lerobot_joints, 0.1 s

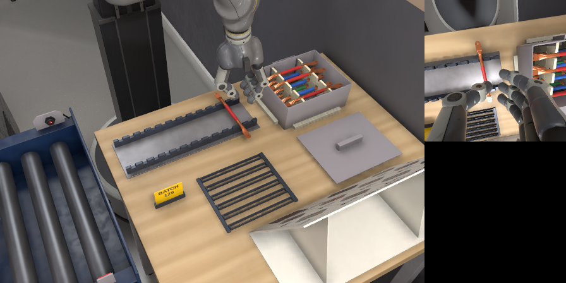R joints 20 39 37 122 -48 34 -40, 499 114 940, 2 8 -100, 22 97 8, 11, tips 0 -18 176, 30 16 178, 0 16 178, -30 17 178. Torso joints 863. Base. Camera 1222 -352 1714, -58 30 -75, 47 88 -1
{"j1.pos": 20.2, "j2.pos": 38.8, "j3.pos": 37.1, "j4.pos": 122.4, "j5.pos": -48.1, "j6.pos": 33.5, "j7.pos": -40.3, "grip.pos": 7, "thumb_x.pos": 0.0, "thumb_y.pos": -18.4, "thumb_z.pos": 175.9, "index_x.pos": 30.3, "index_y.pos": 16.3, "index_z.pos": 178.4, "middle_x.pos": 0.0, "middle_y.pos": 16.3, "middle_z.pos": 178.2, "ring_x.pos": -30.3, "ring_y.pos": 16.7, "ring_z.pos": 178.3, "t1.pos": 862.8, "forward.pos": 0.0, "left.pos": 0.0, "turn_left.pos": 0.0}

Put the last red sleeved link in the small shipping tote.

{"j1.pos": 24.1, "j2.pos": 42.6, "j3.pos": 37.0, "j4.pos": 122.6, "j5.pos": -51.5, "j6.pos": 31.3, "j7.pos": -50.0, "grip.pos": 8, "thumb_x.pos": 0.0, "thumb_y.pos": -18.5, "thumb_z.pos": 175.8, "index_x.pos": 30.3, "index_y.pos": 16.2, "index_z.pos": 178.4, "middle_x.pos": 0.0, "middle_y.pos": 16.4, "middle_z.pos": 178.1, "ring_x.pos": -30.3, "ring_y.pos": 16.7, "ring_z.pos": 178.3, "t1.pos": 862.7, "forward.pos": 0.2, "left.pos": 0.0, "turn_left.pos": 0.0}
